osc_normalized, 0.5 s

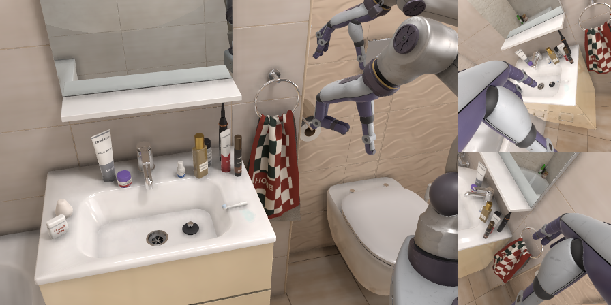R 332 -378 1242, 0 0 -100, 89 -46 0, 106, tips 16 -12 136, 28 115 137, 5 116 138, -18 116 134. L 321 -9 1242, 0 0 -100, -89 46 0, 71, tips 17 12 136, 28 -114 137, 5 -37 100, -11 -34 97. Camera 356 778 1735, 18 -80 -57, -98 -22 -1

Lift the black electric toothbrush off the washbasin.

[0.095, -0.011, -0.063, 0.075, -0.074, -0.013, -0.64, 0.001, 0.077, 0.009, -0.007, -0.090, 0.003, 0.000, -0.082, 0.000, 0.007, -0.083, 0.000, 0.063, -0.099, -0.063, 0.022, -0.059, -0.050, 0.03, 0.001, -0.082, 0.008, -0.009, 0.105, 0.009, 0.000, 0.000, 0.000, -0.001, 0.016, -0.041]
